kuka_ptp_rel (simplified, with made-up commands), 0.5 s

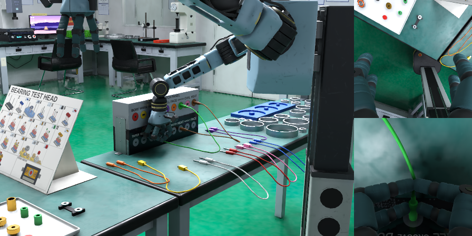R joints 54 58 -82 79 74 -64 -38, 471 -370 29, 1 -1 -100, 47 88 0, 0, tips 19 -5 108, 19 6 108, -19 11 107, -19 -11 107. L joints 125 38 -111 78 -64 97 -53, 521 228 442, 0 0 -100, 0 -100 0, 112, tips 19 66 131, 19 -66 131, -19 -66 131, -19 66 131. Torso joints 778. Base. Camera 69 1251 538, 19 -95 -24, -98 -20 0

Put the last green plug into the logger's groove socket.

R: PTP_REL {A1 0.92, A2 2.68, A3 0.48, A4 4.70, A5 -0.21, A6 -1.82, A7 1.87}
R: GRIP(19.3)
R: SET_thumb({thumb_x 0.0, thumb_y -17.7, thumb_z 6.0})
R: SET_index({index_x 0.0, index_y 20.0, index_z 9.5})
R: SET_middle({middle_x 0.0, middle_y 16.6, middle_z 9.3})
R: SET_ring({ring_x 0.0, ring_y -16.7, ring_z 9.2})
L: PTP_REL {A1 0.38, A2 0.62, A3 0.03, A4 0.95, A5 -0.01, A6 -0.01, A7 0.36}
